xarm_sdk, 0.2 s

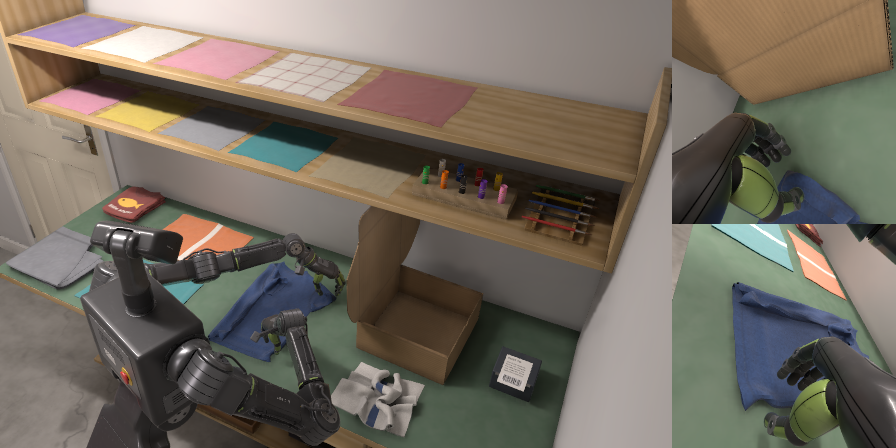R 386 0 52, 1 5 -100, 24 97 5, 42, tips 14 19 124, 21 75 126, 4 75 125, -13 75 122, -28 77 109. L 673 44 60, 2 -5 -100, -74 67 -5, 40, tips 15 -19 124, 21 -74 125, 4 -74 125, -13 -75 122, -27 -77 109. Base. Camera -340 -1009 1384, 57 58 -58, 71 -70 0
right.set_servo_cartesian([385.5, 0.0, 52.1, 177.3, -0.3, 166.3])
right.set_gripper_position(370)
right.move_thumb(14.5, 18.6, 124.3)
right.move_index(20.7, 75.2, 125.7)
right.move_middle(3.6, 75.5, 125.3)
right.move_ring(-12.8, 75.5, 121.8)
right.move_little(-28.0, 77.4, 109.2)
left.set_servo_cartesian([672.8, 44.3, 60.3, -177.4, -1.3, -132.6])
left.set_gripper_position(351)
left.move_thumb(15.1, -19.4, 124.0)
left.move_index(21.1, -74.0, 125.4)
left.move_middle(4.0, -74.1, 125.5)
left.move_ring(-12.9, -75.1, 121.9)
left.move_little(-27.2, -76.5, 109.4)
base.move(0.0, 0.0, 0.0)

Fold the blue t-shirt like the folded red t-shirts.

right.set_servo_cartesian([383.9, 12.2, 47.0, 177.3, -0.4, 167.8])
right.set_gripper_position(372)
right.move_thumb(14.6, 18.4, 124.3)
right.move_index(20.7, 75.3, 125.7)
right.move_middle(3.6, 74.7, 125.2)
right.move_ring(-12.7, 75.6, 121.8)
right.move_little(-28.0, 76.8, 109.2)
left.set_servo_cartesian([680.6, 50.9, 53.8, -177.6, -0.9, -132.6])
left.move_thumb(15.3, -20.0, 124.0)
left.move_index(21.0, -73.5, 125.3)
left.move_middle(4.1, -73.6, 125.4)
left.move_ring(-12.8, -74.3, 121.8)
left.move_little(-27.2, -76.7, 109.4)
base.move(-0.1, 0.1, 0.0)
